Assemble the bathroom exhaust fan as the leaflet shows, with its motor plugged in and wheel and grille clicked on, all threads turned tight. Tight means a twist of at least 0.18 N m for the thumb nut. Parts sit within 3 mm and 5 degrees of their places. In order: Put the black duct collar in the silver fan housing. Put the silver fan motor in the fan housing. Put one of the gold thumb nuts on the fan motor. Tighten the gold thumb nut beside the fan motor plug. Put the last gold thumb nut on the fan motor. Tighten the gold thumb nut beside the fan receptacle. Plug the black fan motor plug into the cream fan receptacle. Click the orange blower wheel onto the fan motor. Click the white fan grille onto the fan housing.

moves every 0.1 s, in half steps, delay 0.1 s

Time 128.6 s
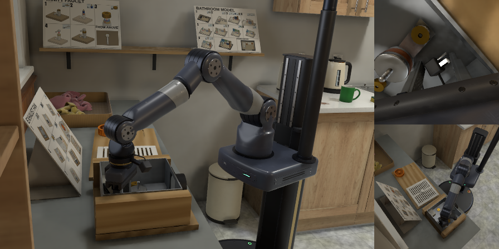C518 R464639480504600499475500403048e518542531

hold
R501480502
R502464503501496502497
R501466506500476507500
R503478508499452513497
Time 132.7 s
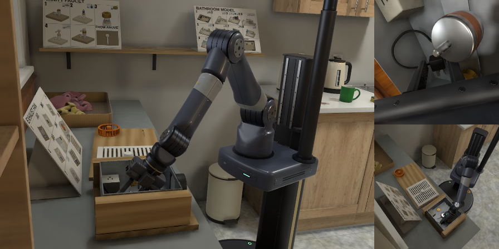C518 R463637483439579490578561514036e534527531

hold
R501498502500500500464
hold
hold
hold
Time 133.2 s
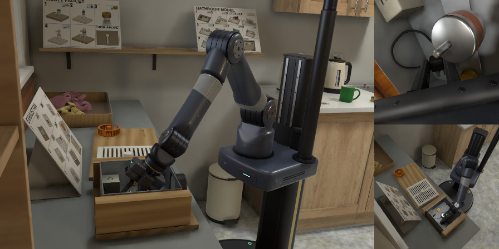C518 R463637483439579490578561514026e534527531

hold
hold
R508482505500500500508
R514464503502500499500
R508458497513502487500
R499466494525504472500
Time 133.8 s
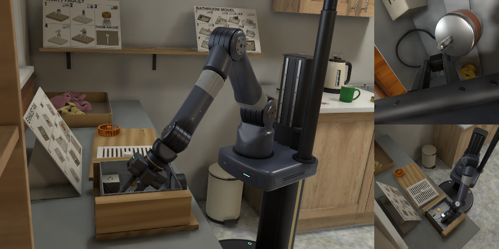C518 R464632484440580491578560515025e536525533

R495478484535504462500
R492484476540504454500
R494488475536504456500
R496490479533504463508
R499490484530502469500
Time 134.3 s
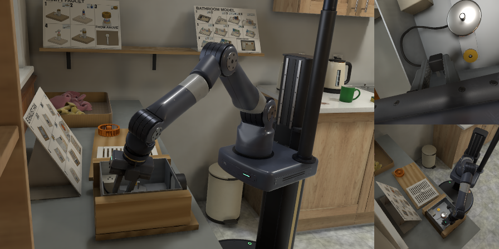C518 R463627478474594521595521525026e529536526

R502486485521502473500
R502480485504502481500
R503478486487502487500
R503480486468500490500
R504478483455500488500
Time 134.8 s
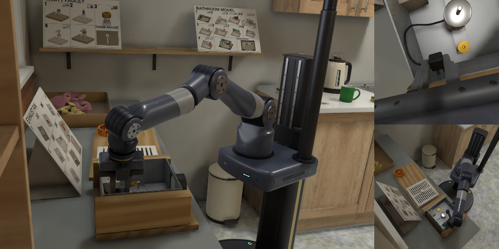C518 R463623473493596526597500525026e522552519

R504472483450500489500
R504466488456500490500
R501460494470500493508
R498460508485492502500
R488466534499474522500
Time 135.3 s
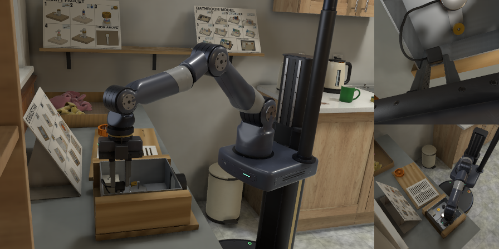C518 R464615470501600491597501526026e523537531

R481470557509458537500
R478474566515448543500
R477480569517444542500
R478486570520444539500
R479488572523442537500
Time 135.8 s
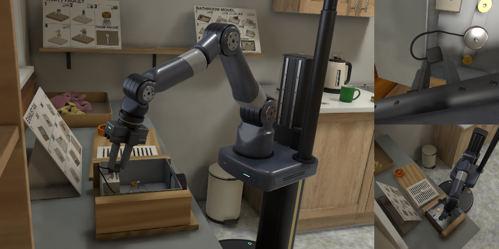C518 R459609485471596494572525565026e531522540

R481492568524442535500
R483496567526442533500
R485500563526442531500
R487510558527440528500
R489524550529440524500
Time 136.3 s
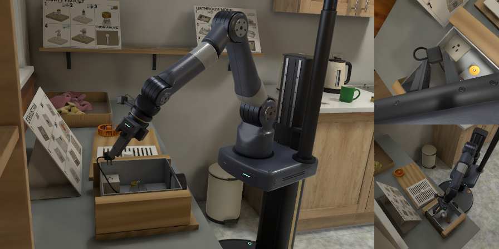C518 R454609503447584492518520596026e538513551

R491536539529444520500
R495544527523454514500
R499542517515468509500
R500534507
R499524503501496502500
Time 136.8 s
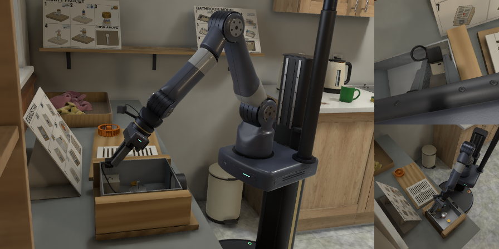C518 R452619510440579485475500597026e536513553

R501516502
R501508502
R501502502
hold
hold
R504502502503500498507
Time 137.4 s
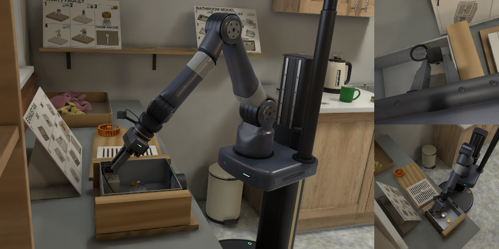C518 R452622510440578484474500597026e534515552

R507504503507500496500
R505506504
R502508503
R501508502
R501508502
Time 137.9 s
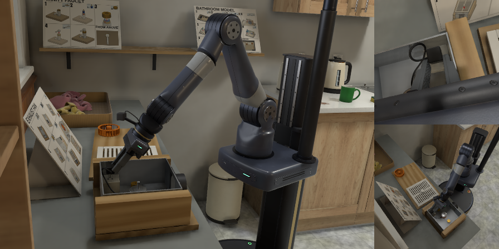C518 R453624510441580487474497597025e533515551

R501510502
R501510502
R501508502
hold
hold
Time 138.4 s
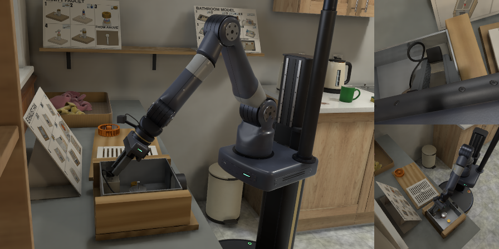C518 R453626510441580487474497597025e532516551

R499504503501500497490
R499506503
R499510503
R499512503501502497500
R499514503
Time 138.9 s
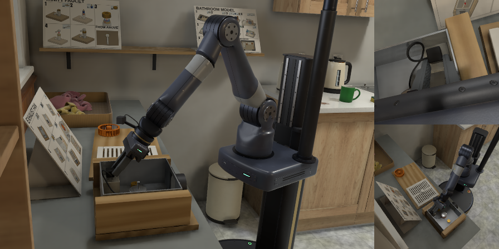C518 R453626510442580487474497597025e532516550

R499518503501500497500
R499520503501500494500
R499522503
hold
R499514503
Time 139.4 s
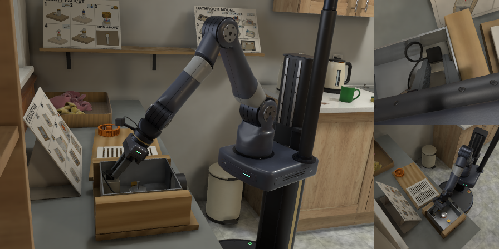C518 R453628510443581487474498597025e531517550

hold
hold
R499508503
R501504502502500499500
R501500502500500500500
R501498502
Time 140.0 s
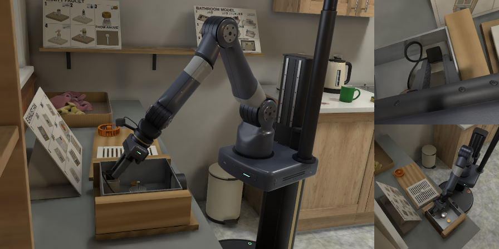C518 R453628510443581486474498597025e531517550

hold
hold
R503498501500500500510
R504496500500500500506
R512484500
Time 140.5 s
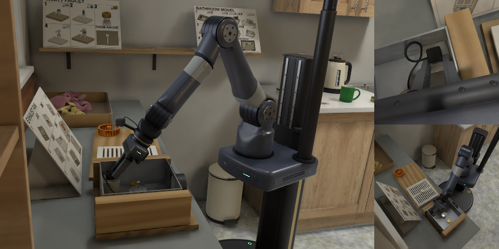C518 R453628510443581486474498597028e531517550

R522468505
R535452507
R540448503
R535454499
R526466500
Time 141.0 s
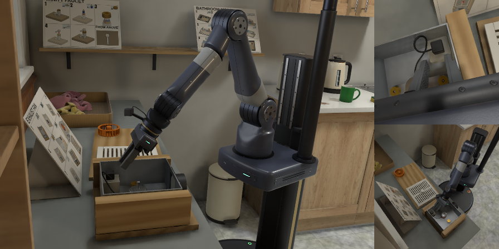C518 R460618510443581486474498597031e539511554

R513482501
R506494501
hold
hold
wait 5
R498480504498502504500
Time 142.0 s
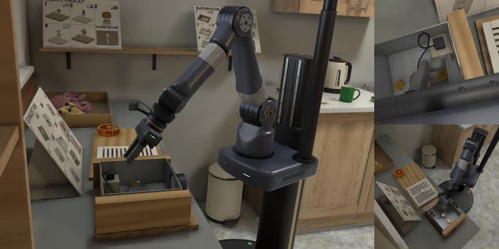C518 R463615510443581486474498597031e543509556

R494460513495504508507
R488454545495510508500
R479464577497516507500
R474480599499522506500
R474494609499524503500
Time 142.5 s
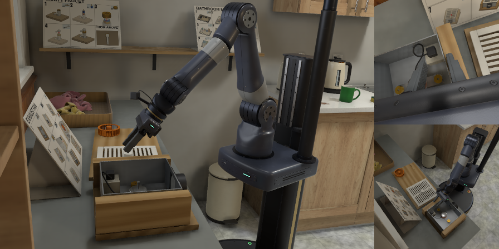C518 R460607519438578488481500598038e547505562

R474500613501526502500
R474502613503526501500
R475502610503526501500
R475504610501526502500
R475504610501526502500
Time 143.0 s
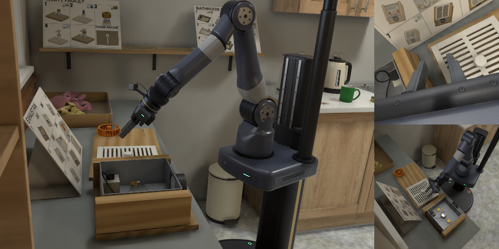C518 R452607551436576505507499600038e546504571

R476506609501526502500
R475508610502526503500
R475510610502526503500
R475510607501526502500
R476510609501526502500
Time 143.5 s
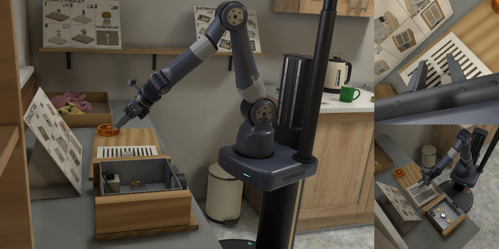C518 R446609578437575519528499596038e541505577

R476512609502524503500
R476514609502524503500
R475516607502524503500
R476518605502522503500
R476520605502522503500
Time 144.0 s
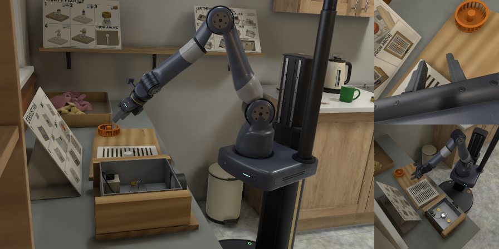C518 R439613607441574534549499587038e532510585

R475522603503520505500
R472530602503520505500
R471538596500518504500
R470548580501514502500
R469556564501510502500
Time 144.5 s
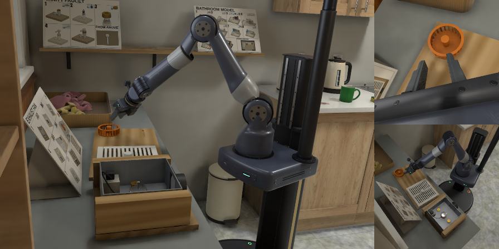C518 R432621635446571545564500577038e520519595

R473550540501506502500
R482538523500504500500
R491520508
hold
hold
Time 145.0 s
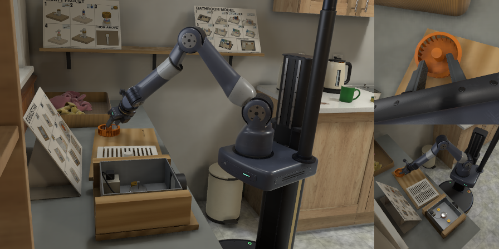C518 R426633645449571548569500573038e510529601

hold
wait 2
R501498497
R502498496
hold
hold
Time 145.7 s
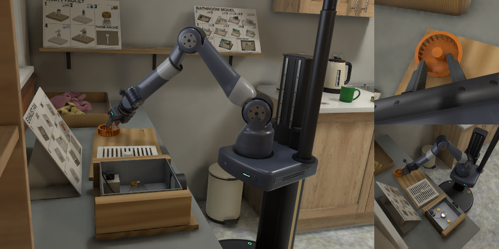C518 R426632645449571548569500573038e511529601

hold
R495510510
R487520520501500502500
R482526523
R482526521
R485522517
